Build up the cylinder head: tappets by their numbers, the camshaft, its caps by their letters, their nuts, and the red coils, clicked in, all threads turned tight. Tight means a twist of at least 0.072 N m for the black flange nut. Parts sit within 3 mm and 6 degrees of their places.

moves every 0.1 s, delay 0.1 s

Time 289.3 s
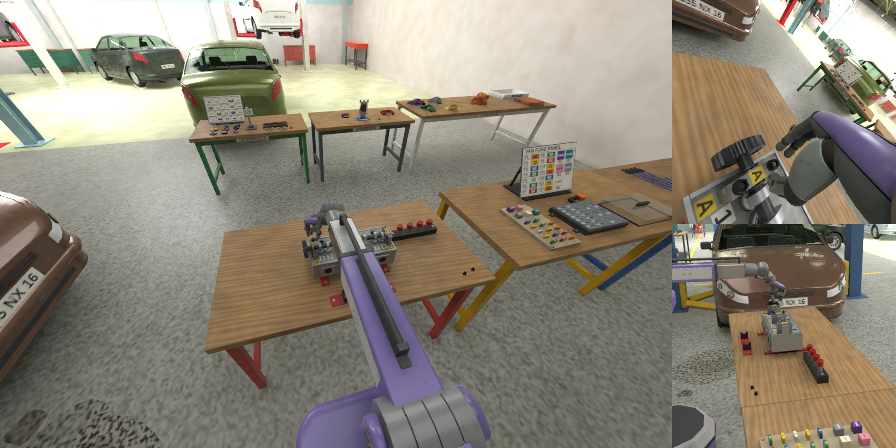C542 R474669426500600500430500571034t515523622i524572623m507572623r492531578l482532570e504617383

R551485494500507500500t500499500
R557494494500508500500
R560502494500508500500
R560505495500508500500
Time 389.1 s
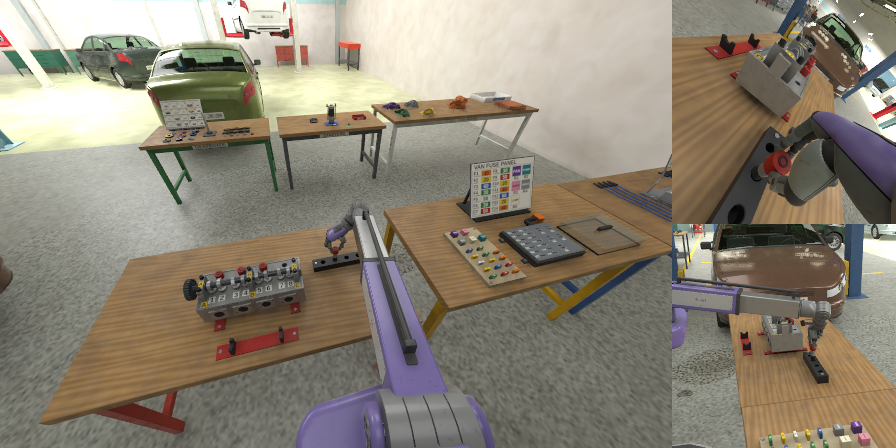C542 R496691425500600500403500477023t515526622i525565623m506564623r492529569l484530559e524637410

R472466487500501500500t503532486i497483495m500482492r500500496
R462471483500503500500t504535484i497481494m499481491r500500496
R458472481500503500500r500500496
R457472480500503500500i496481494
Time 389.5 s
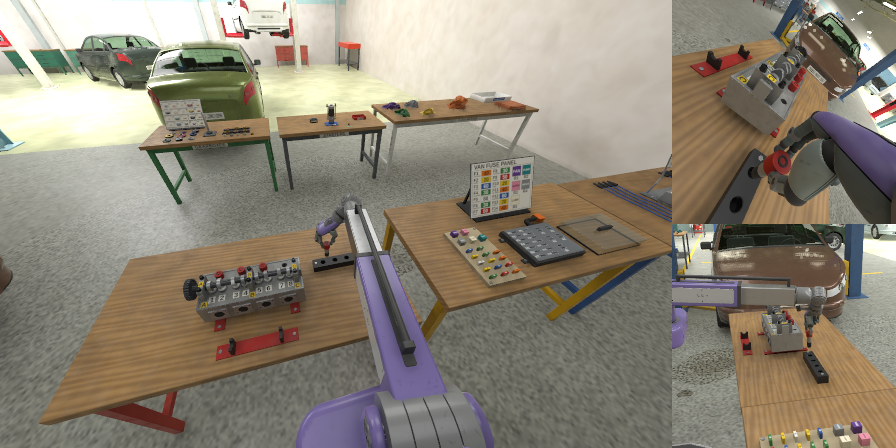C542 R482678420501600500402501479023t515527622i525565623m506564623r492529566l483531557e512626404

R457473480500503500500m500481491
R456474480
R456475480500503501500
R455477480500503501500
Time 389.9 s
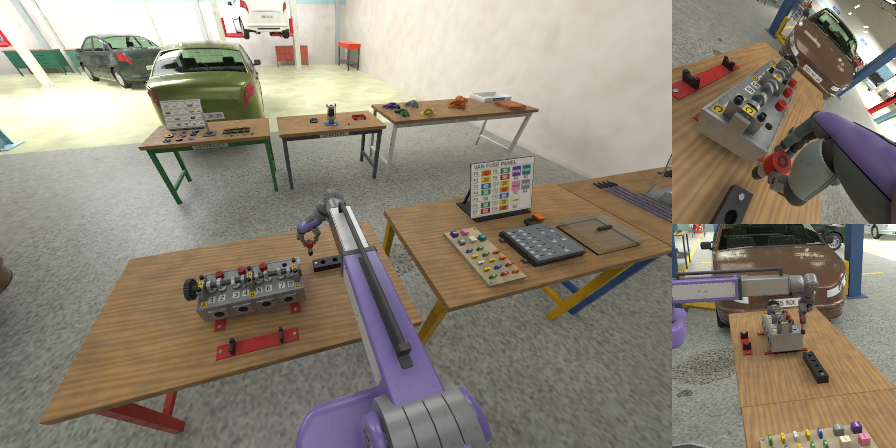C542 R464668412501600501401501483023t515526622i524565623m507564623r492528565l483531557e497617396

R455481479500503500500
R456489480500503500500
R459499481
R468510486500502501500
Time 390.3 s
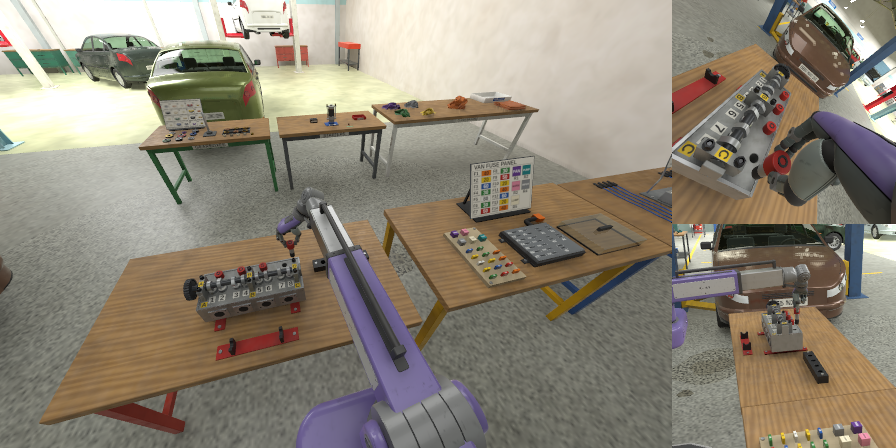C542 R447664405502600500401502487023t516526622i524565623m508564623r492528565l483531557e482614388

R481519491
R493518496
R499509498
hold
